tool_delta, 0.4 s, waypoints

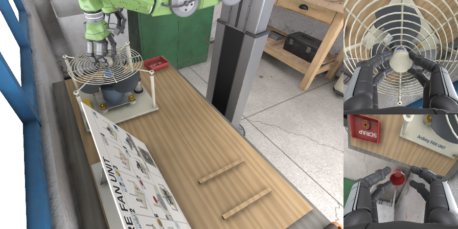R -268 419 1004, 0 100 0, -66 0 -75, 40, tips 18 -28 146, 18 28 146, -18 28 146, -18 -29 146. L -254 417 738, 0 100 1, -31 1 -95, 30, tips 19 23 145, 18 -23 145, -18 -23 145, -18 23 145. Base. Camera 630, 0 69 72, 100 -1 0

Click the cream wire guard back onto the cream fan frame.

R500500500500500500500t500500500i500500500m500501501r500500501 L500500506500501499484t499480492i502530487m502529488r502470487 B500500500
